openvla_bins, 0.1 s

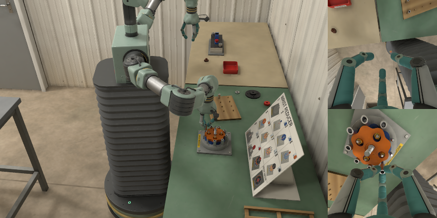R 211 77 1595, 4 81 59, -99 -4 12, 8, tips 0 -12 146, 10 6 146, -11 6 146. L 164 -431 1894, 4 81 59, 25 56 -79, 45, tips 0 31 147, 27 -15 147, -27 -15 147. Base. Camera 1965, -4 -81 -59

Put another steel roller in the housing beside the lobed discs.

128 128 128 128 128 127 0 128 128 128 128 128 128 128 128 128 128 128 128 128 128 128 81 128 128 128 128 128 128 128 128 128 128 128 128
